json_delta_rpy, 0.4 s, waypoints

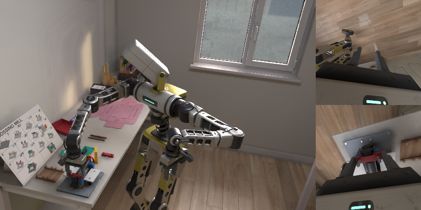R 569 -57 91, 1 1 -100, 50 -86 0, 73. L 330 370 229, 0 -2 -100, 100 0 0, 40. Base. Camera 1121 989 1072, -66 -61 -44, -70 72 6

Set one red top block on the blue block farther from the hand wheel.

{"right": {"position": {"x": 0.4, "y": -0.5, "z": -0.6}, "rotation": {"roll": -0.3, "pitch": 0.3, "yaw": 0.5}, "grip": 0.80}, "left": {"position": {"x": 1.0, "y": -0.8, "z": -0.1}, "rotation": {"roll": -0.5, "pitch": 0.1, "yaw": 0.0}}}
